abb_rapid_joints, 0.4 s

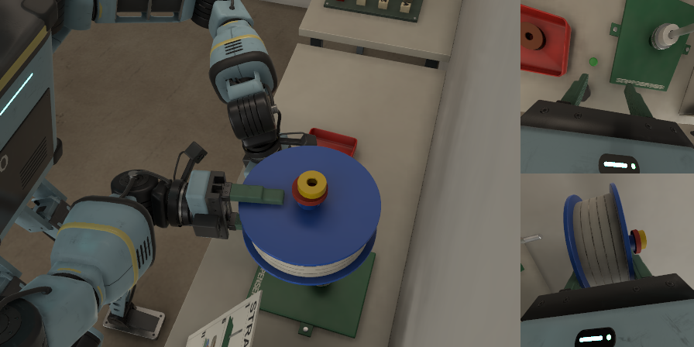R joints 119 15 -114 115 -3 -88 -157, 566 11 333, 98 19 1, -1 0 100, 62. L joints 87 44 -81 107 60 -76 62, 512 186 94, 27 -9 -96, -3 -100 8, 66. Torso joints 458. Base. Camera 717 -393 1020, -23 54 -81, 95 32 -5
T_ROB_R: MoveAbsJ [118.8,15.2,-114.3,115.0,-3.4,-87.7,-156.9], vmax, fine, tool0;
T_ROB_R: g_MoveTo 61.9;
T_ROB_L: MoveAbsJ [86.7,43.9,-81.2,106.6,60.3,-75.7,62.4], vmax, fine, tool0;
T_ROB_L: g_MoveTo 66.0;
Set_torso [458.3];
Set_base [0.0,0.0,0.0];

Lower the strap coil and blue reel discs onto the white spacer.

T_ROB_R: MoveAbsJ [113.3,7.4,-117.6,104.6,-9.2,-84.6,-153.0], vmax, fine, tool0;
T_ROB_R: g_MoveTo 21.8;
T_ROB_L: MoveAbsJ [87.7,46.0,-81.7,105.7,69.7,-83.6,69.6], vmax, fine, tool0;
Set_base [0.1,0.2,0.0];
